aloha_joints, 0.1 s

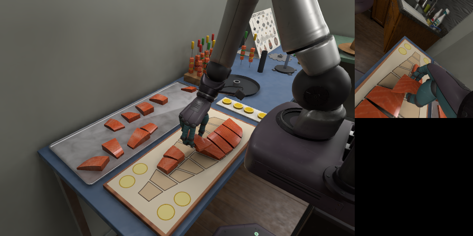R joints -4 34 -10 132 -107 -45 20, 333 88 80, 1 0 -100, 5 100 0, 34, tips 15 21 125, 24 70 125, 6 70 125, -10 41 61, -22 40 55. Torso joints 778. Base. Camera 21 580 571, 51 -64 -57, -77 -63 2
[-0.061, 0.589, -0.170, 2.301, -1.862, -0.780, 0.356, 0.36, 0.015, 0.021, 0.125, 0.024, 0.070, 0.125, 0.006, 0.070, 0.125, -0.010, 0.041, 0.061, -0.022, 0.040, 0.055, 0.778, 0.000, 0.000, 0.000]

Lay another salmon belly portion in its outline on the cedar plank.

[-0.090, 0.597, -0.098, 2.400, -1.684, -0.705, 0.226, 0.20, 0.016, 0.026, 0.124, 0.024, 0.068, 0.125, 0.006, 0.068, 0.125, -0.010, 0.041, 0.061, -0.021, 0.040, 0.055, 0.778, 0.000, 0.000, 0.000]
